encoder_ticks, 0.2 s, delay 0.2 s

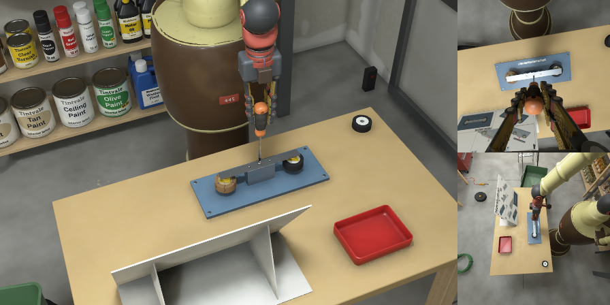R joints -1 -1 38 108 0 35 2, 473 8 249, 1 0 -100, 3 100 0, 30. Torso joints 384. Base. Camera 1492 -328 1166, -70 17 -70, 28 96 -4
2038,2037,2480,3273,2049,2443,2074,30,384,0,0,2048

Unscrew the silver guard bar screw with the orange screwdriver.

2042,2034,2480,3278,2045,2442,2685,21,384,0,0,2048
